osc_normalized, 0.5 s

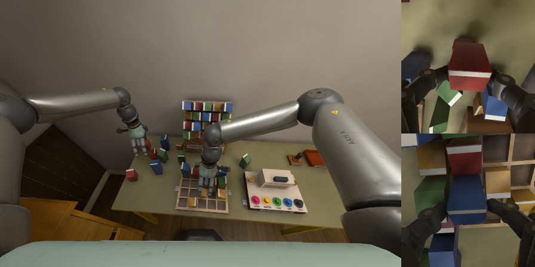R 408 -21 122, 0 7 -100, -100 6 0, 41, tips 0 -31 145, 23 78 145, 0 28 147, -23 79 145. L 596 328 155, 1 0 -100, 100 9 1, 34, tips 0 27 144, 23 -80 144, 0 -25 146, -23 -77 145. Base. Camera 134 2 766, 66 0 -75, 1 -100 0

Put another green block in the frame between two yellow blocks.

[0.042, -0.075, 0.207, -0.001, 0.001, -0.062, 0.03, 0.000, -0.037, 0.001, 0.000, 0.121, -0.080, 0.000, 0.045, -0.001, 0.000, 0.109, -0.069, -0.462, -0.474, 0.253, 0.000, -0.002, -0.074, 0.69, 0.000, 0.000, 0.000, 0.000, 0.000, 0.000, 0.000, 0.000, 0.000, 0.000, 0.000, 0.000, 0.000, 0.000, 0.000]
